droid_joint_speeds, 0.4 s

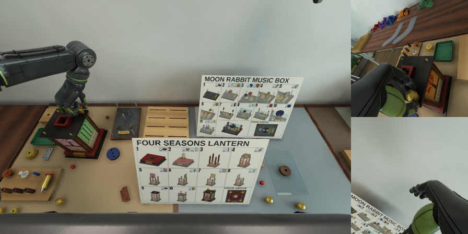R joints 116 49 -73 83 82 -98 32, 530 -290 571, -1 0 -100, 100 0 -1, 96, tips 15 -12 123, 21 106 124, 4 106 125, -13 107 122, -28 104 102. L joints 96 46 -113 83 88 -108 167, 459 378 214, 0 0 -100, 67 -75 0, 21, tips 15 -27 124, 24 -62 125, 7 -63 125, -10 -40 66, -22 -39 60. Torso joints 475. Base. Head 0 55. Camera 96 0 683, 57 0 -82, 0 -100 0

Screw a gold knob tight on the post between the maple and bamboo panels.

[-0.01, 0.01, 0.00, 0.02, 0.00, 0.01, 0.01, 0.00, 0.000, 0.000, 0.000, 0.000, 0.000, 0.000, 0.000, 0.000, 0.000, 0.000, 0.000, 0.000, 0.000, 0.000, 0.000, 0.18, 0.33, -0.21, 0.88, -0.92, 0.42, -1.13, 0.97, 0.003, -0.023, -0.003, 0.001, 0.010, -0.003, -0.001, 0.011, -0.004, 0.000, -0.001, -0.010, 0.003, 0.000, -0.011, 0.006, 0.000, 0.000, 0.000, 0.00, 0.00]
